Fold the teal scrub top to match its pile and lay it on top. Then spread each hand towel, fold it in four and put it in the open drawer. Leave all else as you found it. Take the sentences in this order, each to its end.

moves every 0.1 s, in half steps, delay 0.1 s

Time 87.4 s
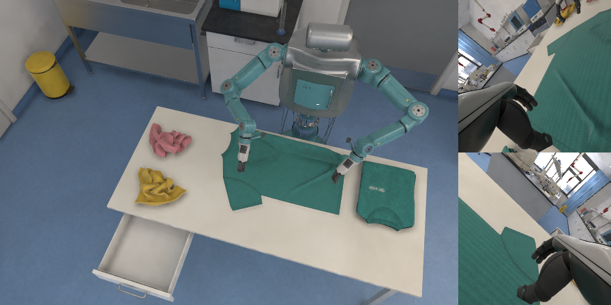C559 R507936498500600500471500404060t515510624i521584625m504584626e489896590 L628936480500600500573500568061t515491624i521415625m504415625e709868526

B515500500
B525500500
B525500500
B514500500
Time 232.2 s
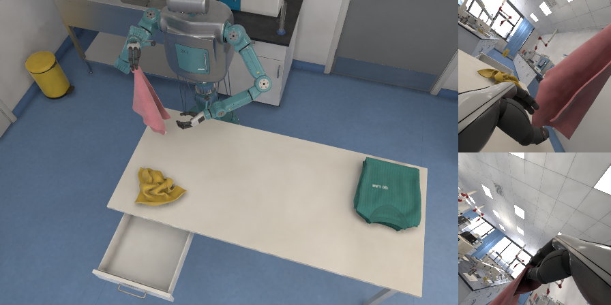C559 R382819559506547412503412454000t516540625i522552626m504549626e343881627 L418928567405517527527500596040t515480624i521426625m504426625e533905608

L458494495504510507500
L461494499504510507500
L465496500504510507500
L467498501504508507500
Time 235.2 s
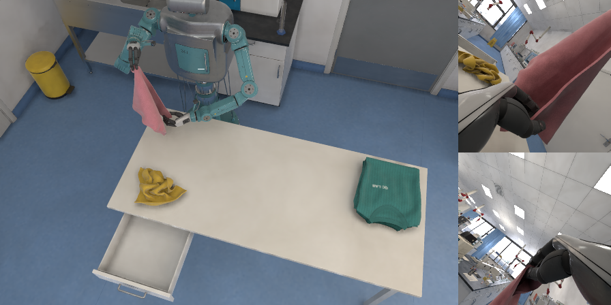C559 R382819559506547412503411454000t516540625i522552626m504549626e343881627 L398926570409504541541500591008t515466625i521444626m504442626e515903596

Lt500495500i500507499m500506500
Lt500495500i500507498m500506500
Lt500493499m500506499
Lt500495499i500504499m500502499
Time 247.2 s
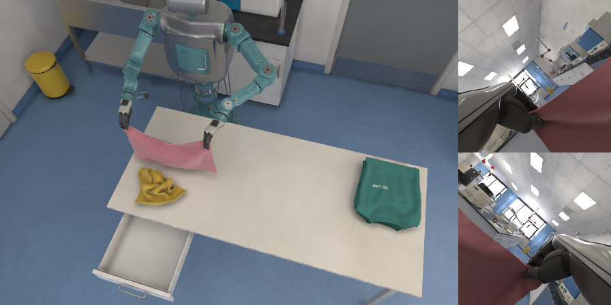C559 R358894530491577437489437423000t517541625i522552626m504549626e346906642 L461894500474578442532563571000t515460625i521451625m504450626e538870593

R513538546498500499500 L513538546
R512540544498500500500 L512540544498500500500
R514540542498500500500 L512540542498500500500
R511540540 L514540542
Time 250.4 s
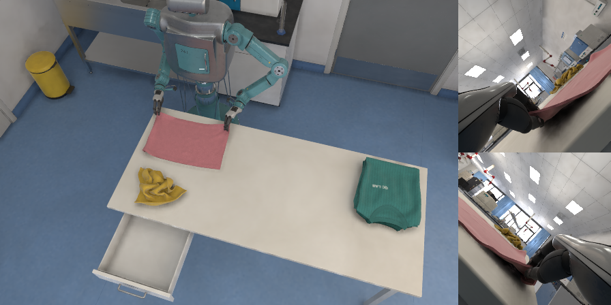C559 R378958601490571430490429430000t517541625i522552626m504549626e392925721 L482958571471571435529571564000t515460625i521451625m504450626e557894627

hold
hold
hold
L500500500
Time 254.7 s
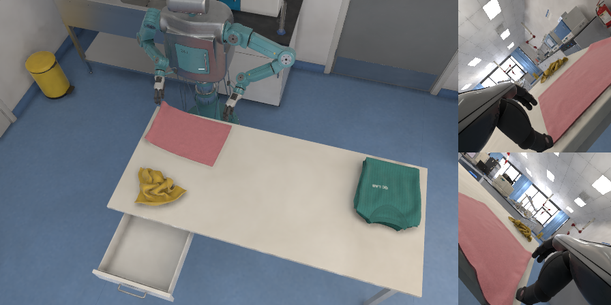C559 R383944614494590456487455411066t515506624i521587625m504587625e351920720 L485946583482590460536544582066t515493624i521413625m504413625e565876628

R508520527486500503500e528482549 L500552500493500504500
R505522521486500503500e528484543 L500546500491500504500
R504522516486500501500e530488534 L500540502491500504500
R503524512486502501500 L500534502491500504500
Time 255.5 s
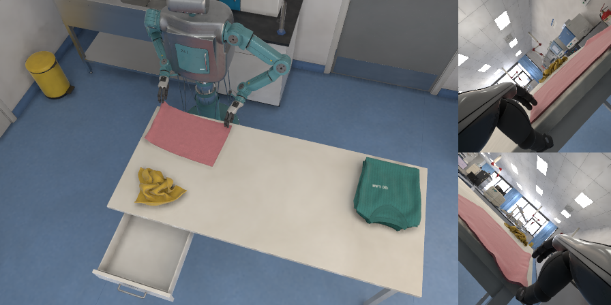C559 R385953621491579439489439422066t515506624i521587625m504587625e364915735 L485963583477583450534555576066t515493624i521413625m504413625e560890629

R501526504484500502500e503506495 L500512502496500501500
R500522502484500502500e489506488 L501508506494500501500
R500514498486500503500 L505506511493500504500
R500508492490500502500 L508506519491500504500
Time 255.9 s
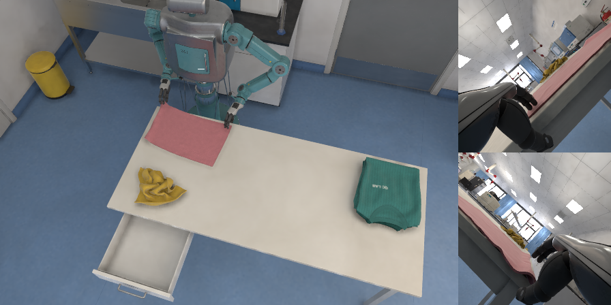C559 R385959622490571431490430429066t515506624i521587625m504587625e365916735 L485966583476582447533558575066t515493624i521413625m504413625e559893630

R498504482492500500500 L507506523491500504500
R496504474494500499500 L507504523493500504500
R496502472494500501500 L507504521493500504500
R497502476494500501500 L508504519493500504500m500501500
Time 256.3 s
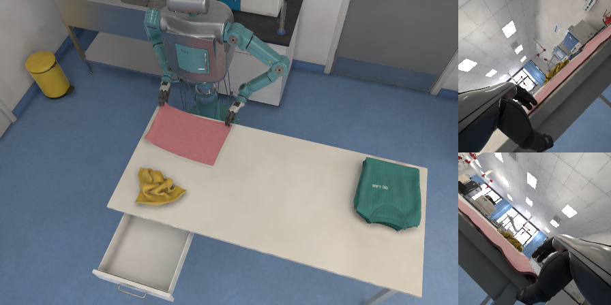C559 R385960618489566426490425434066t515506624i521587625m504587625e363919729 L486967588474577442532564570066t515493624i521413625m504412625e558895632

R498500482 L508504519492500502500
R498498490498500500500 L506502519492500502500
R499496496 L506504519493500504500
R500494498 L506504517493500504500
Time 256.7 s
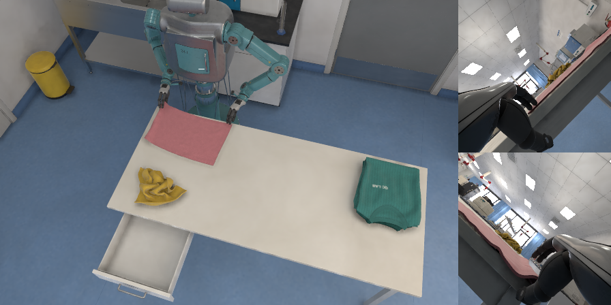C559 R384960614489564424491423436066t515506624i521587625m504587625e362920727 L488967592472573438530568566065t515493624i521413625m504413625e558897634

R500494498 L505502513495500503500
hold
hold
hold
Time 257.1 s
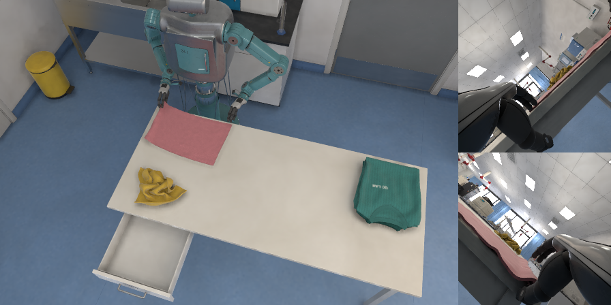C559 R384959614489564424491423436066t515506624i521587625m504587625e363920727 L489968594471571436529571564065t515493624i521413625m504413625e558897635

R500500502t500506500i500495500m500495500 L499488496503500497500
R501500504 L496478491505500497500
R501500506498500500500i500495500m500495500 L492482483507500496500
R499500506496500501500t500505500i500495500m500495500 L491492478507500496500
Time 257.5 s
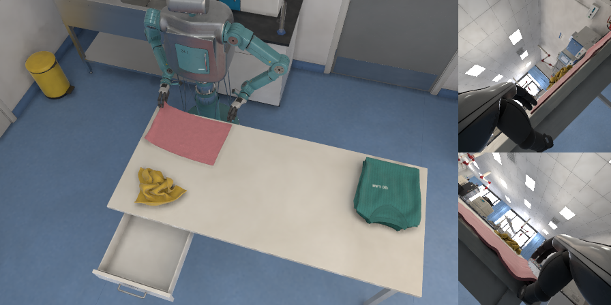C559 R384959615489564424491423437057t515511624i521583625m504583625e362920727 L488965593472573438530568566065t515493624i521413625m504413625e559895634

R499498504494500501500t500504500i500495500m500495500 L489498472507500496500
R501498504t500504500i500495500m500495500 L487498468508500498500
R501500506496500501500t500504500i500495500m500495500 L487498472508500498500
R501500506494500501500t500504500i500495500m500496500 L491500478507500496500
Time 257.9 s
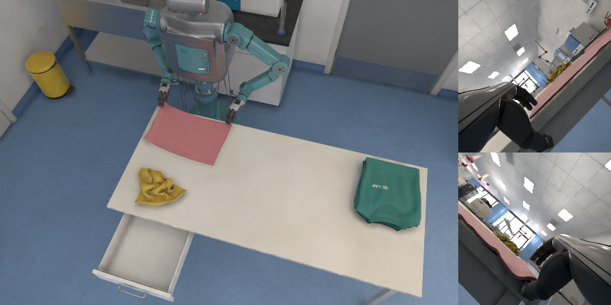C559 R384958616488562422491421439048t515515624i521578625m504578625e361920727 L486965588473576441531565570065t515493624i521413625m504413625e559894632

R501500506t500504500i500495500m500496500 L495506487
R499500504496500499500t500504500i500495500m500496500 L498510492
R501500506496500499500t500504500i500495500m500496500 L499512496
R501500504494500501500t500504500i500495500m500496500 L500512498
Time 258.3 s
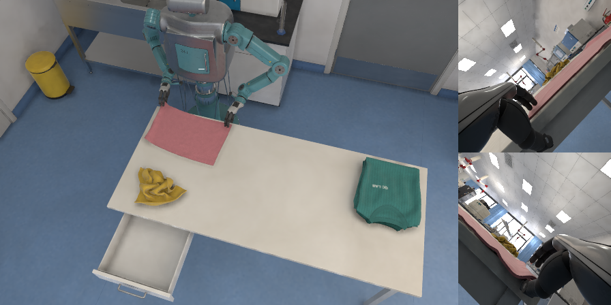C559 R384958617488559420491419442036t515520624i521571625m504572625e360919727 L485966584475579444532562572065t515493624i521413625m504413625e558895631

R501502504494500501500t500504500i500495500m500496500 L500508502
R499504504t500504500i500495500m500496500 L501504506
R501504506498500500500t500504500i500495500m500496500 L502504508500500500500
R501504504t500504500i500495500m500496500 L504504509498500500500
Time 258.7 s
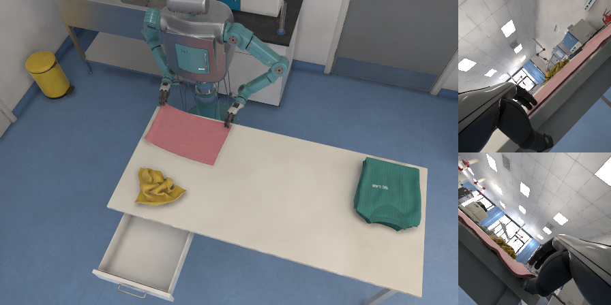C559 R385959618488556418492417445026t515525624i521565625m504567625e359919726 L485967585475578443532562571066t515493624i521412625m504412625e558895631

R501504504t500504500i500495500m500496500 L505504511i500502500m501502500
R501504504t500504500i500495500m500496500 L505504513499500502500i500502501
R501504504t500504500i500495500m500496500 L505504513497500503500m501503500
R501504504t500504500i500495500m500496500 L506504515i500503501
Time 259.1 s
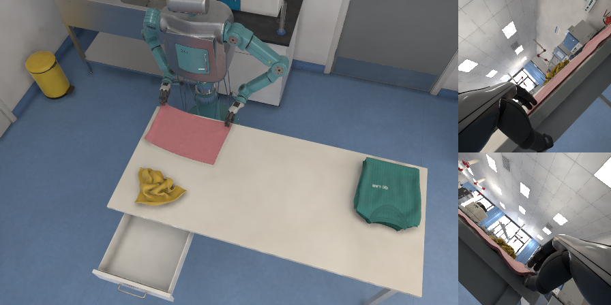C559 R385959618488556418492417445017t515529624i521559626m504563625e359919726 L486967587474577442532564570067t515493624i521412625m504411625e558896632

R501504504t500504500i500494500m500496500 L506504515498500500500
Rt500504500i500494500m500496500 L506504515498500500500m500504500
Rt500504500i500494499m500495500 L506504515496500501500i500504500m499504500
R500500502t499505500i500494498m500495500 L506504517497500503500
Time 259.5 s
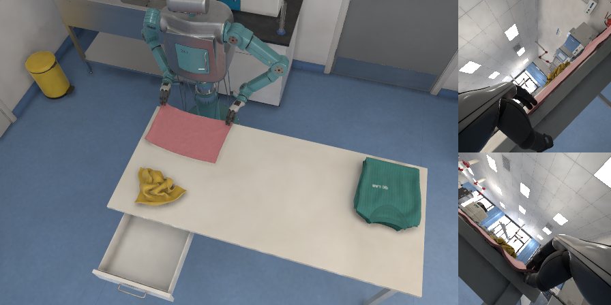C559 R385960619488556418492417445006t516534624i521552626m504557625e359919726 L487968589473575440531566568066t515493624i521412626m505412625e558896634

Rt499505500m500495500 L508506517497500503500
R500498500t500506500i500496499m500495500 L507506515496500501500i500503499
Rt500507499m500495500 L506504515496500501500
R500498500t500502499m500494500 L506504515
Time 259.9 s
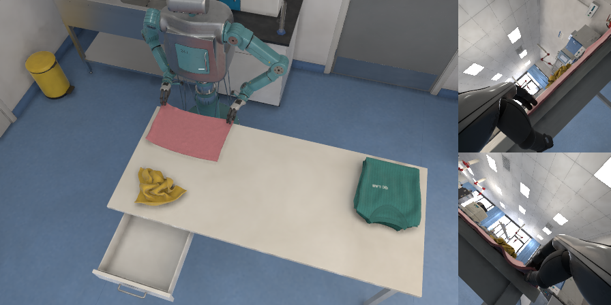C559 R385960619488556418492417445001t515535626i522551626m504552626e359919726 L488968592472572437530569566065t515493624i521413625m504413625e558897635

Rt501512497i499494498m500497499 L505504511
Rt502526491i498485494m501493496 L503504505500500500500i499502500
Rt504538483i497478489m501490493 Lm500504500
Rt505539480i497476487m501488492
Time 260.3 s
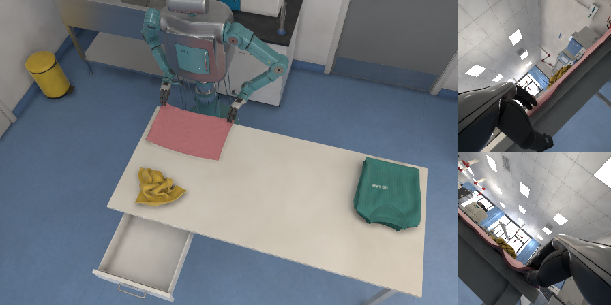C559 R385960619488556418492417445000t515536626i521550626m504550626e359919727 L488968594471572436530570565065t515493624i521415625m504412625e558898636

Rt504539480i497475487 Li500501501
Rm502489494 Li500500501
hold
Lm501505500
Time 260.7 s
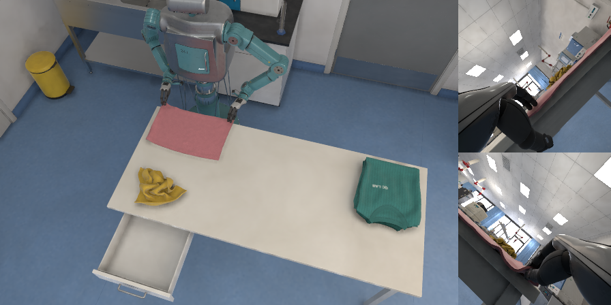C559 R385960619488556418492417445000t516538625i521549625m504549625e359919726 L488968594471571436529570565065t515493624i521415626m504412626e558898636

Li500499500
L500502500500500500500t500496500i500503500m500502500
L500500498495500503500t500495500m500500499
L500500498491500504500t500495500
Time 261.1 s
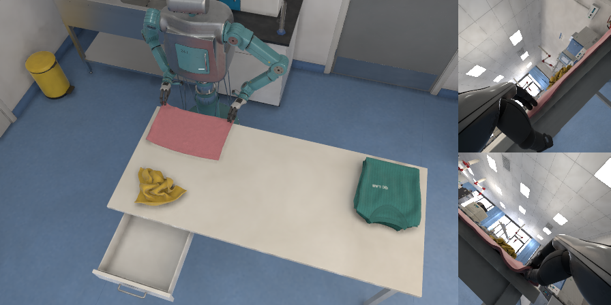C559 R385960619488556418492417445000t515538625i521549625m503548625e359919726 L488968594471571436529571564063t515492624i521415626m504413626e558898636

L499500496489500505500t500495500i500504500
L497498495487500507500t500496500
L497498495487500507500t500496500i500504500m500500501
L497498497487500505500t500496500i500505500
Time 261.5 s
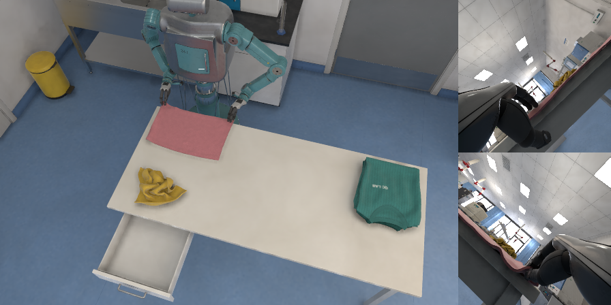C559 R385960619488556418492417445000t515538625i521549625m503548625e359919726 L488967593468564430526577558055t515486624i521419626m504413625e556900636

L499496496487500505500i500505499
L497496497489500505500t500497500i500506500
L499496496493500504500t500497500i500505500
L499496496t500497500i500505500e496500493
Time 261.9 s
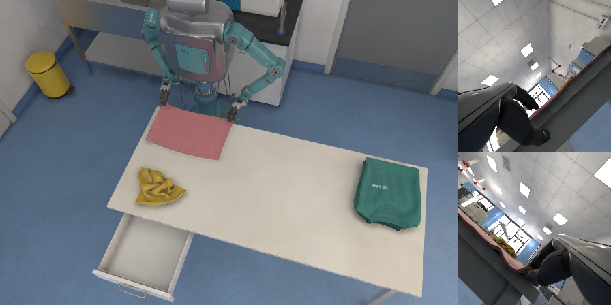C559 R385960619488556418492417445000t515538625i521549625m503548625e359919726 L487966592466556425523583551048t515482624i521425625m504413626e554903637

L499494496t500497500i500506500
L497494497t500497500i500506500
L498494499t500497500i500505500
L499494496t500497500i500506500
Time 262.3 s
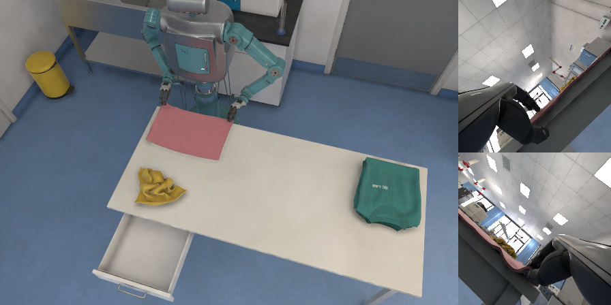C559 R385960619488556418492417445000t515538625i521549625m503548625e359919726 L487965591466556424523583551041t515479624i521433626m504413626e554903636

L499494496t500496500i500506500
L499494496i500506500
L500494498t500496500i500506500
L500494498t500496500i500506500
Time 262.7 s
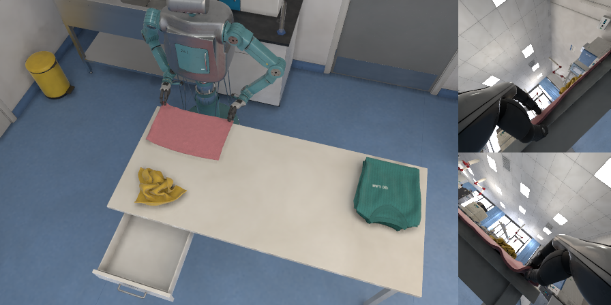C559 R385960619488556418492417445000t515538625i521549625m503548625e359919726 L487964590466556424523583551034t516475624i521439626m504413626e554902636

L497494497t500496500i500506500
L497494497t499496500i500506500
L500494498t499496500i500507500
L500494498t500496500i500507499
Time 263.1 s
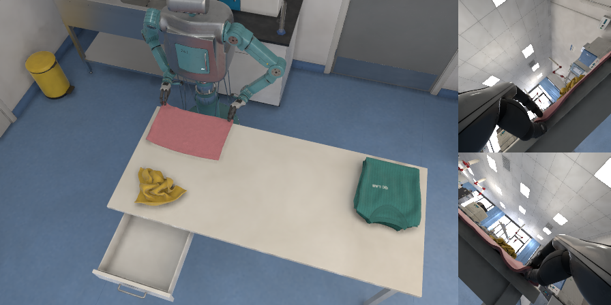C559 R385960619488556418492417445000t515538625i521549625m503548625e359919726 L487963590466556424523583551025t515470625i521447626m504413626e555901635

L500496498t500496500i500506498
L500496498t500496500
Lt500496500
Lt500495500
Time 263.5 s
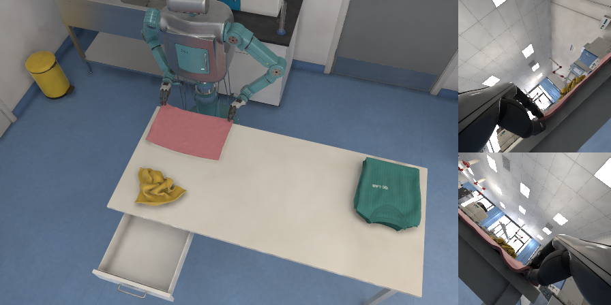C559 R385960619488556418492417445000t515538625i521549625m503548625e359919726 L486962589466556424523583551020t515467625i521451625m504413626e555901635

Lt500494500
L500498500t500494499
Lt500493499i500503499
Li500501500
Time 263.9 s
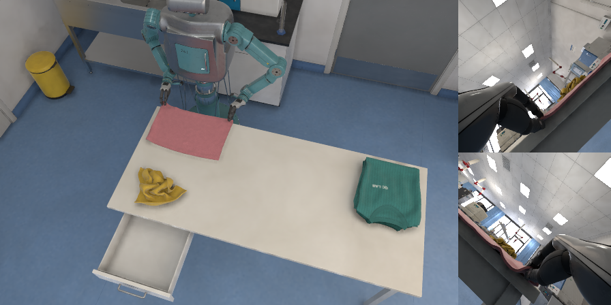C559 R385960619488556418492417445000t515538625i521549625m503548625e359919726 L486961589466556424523583551018t515464625i521450625m504413626e555901635

Lt501488496i499506497m500504499
Lt503475490i498516493m500510499
Lt505465482i497524488m500513498
Lt505465482i497525487m500510498
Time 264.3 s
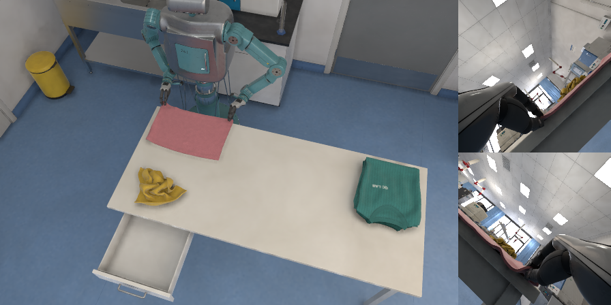C559 R385960619488556418492417445000t515538625i521549625m503548625e359919726 L486961589466556424523583551011t514460624i521449626m504419625e555901635

Lt505466482i497526486m500507498
Lt505468483
Lt505468483
R500498498 L500498500502500500500m500501500
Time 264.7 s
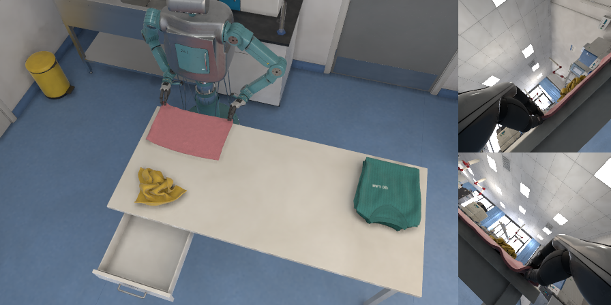C559 R385960619488556418492417445000t515538625i521549625m503548625e359919726 L486961589466556424523583551002t515456623i522450626m504428623e555901635

R497490495504500499500 L497486497503500497500t505468483
R496480493508500498500 L496474493507500496500m500501500
R498476490510500498500e515494519 L495470489509500496500
R497474486510500500500 L497470486509500496500t504468483
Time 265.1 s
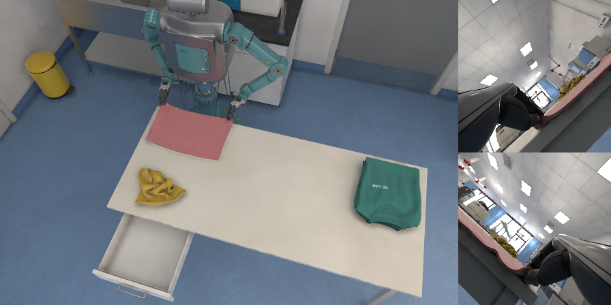C559 R384957618489560421491420441000t515538625i521549625m503548625e360918729 L486957588467560427525580555001t515454623i522448626m504429623e558897634

R496474484510500500500 L494468483507500496500
R496472481512500497500 L494466481509500496500
R493470477516500496500 L493464477513500495500m500501500
R492464475518500498500e564506512 L492464473517500494500
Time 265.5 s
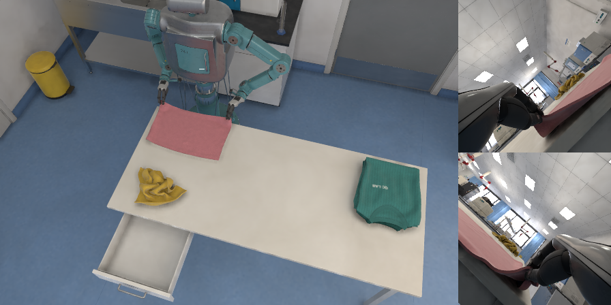C559 R383951614489567427490426434000t515538625i521549625m503548625e367918732 L485951584469566432527575561000t515453624i522447626m504430623e561890632

R492460475516500498500e534510496 L492464473517500492500
R492462473514500499500e474512475 L492466473517500492500t504468483
R491466469516500498500e429516451 L491466469517500492500
R490466463520500497500e416518431 L487464462517500492500
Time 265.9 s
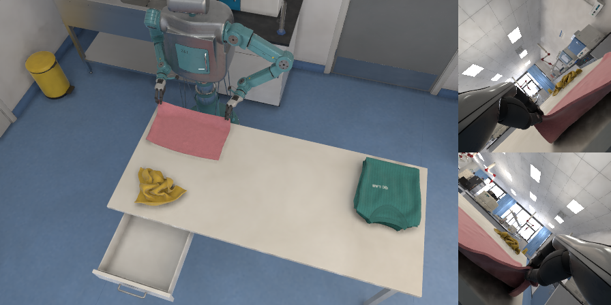C559 R382943609490575435489434426000t515538625i521549625m503548625e365921727 L483944579474576441531565569000t515452624i522446627m504430623e563882629

R491466461524500497500e426518421 L488464458519500492500
R491468459524500497500 L488466458521500491500
R488472458524500497500 L486472456522500491500
R487476454526500496500 L485476454524500490500
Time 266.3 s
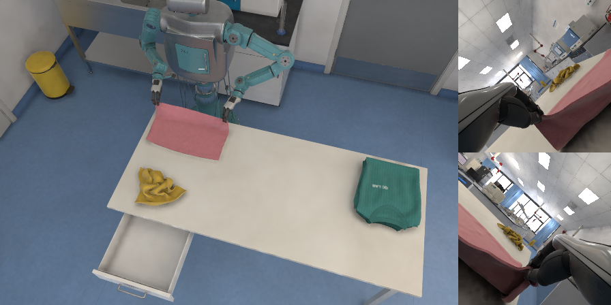C559 R379937601492585448487447416000t515539625i521550625m503548625e353924710 L480937570479585452535552578000t515452623i522446627m504430623e564876625

R487478452528498496500 L484478450524500490500
R486480450530500495500 L484480448526500488500
R486484448530500495500 L484484446526500488500
R485488446530500495500 L484488446526500490500
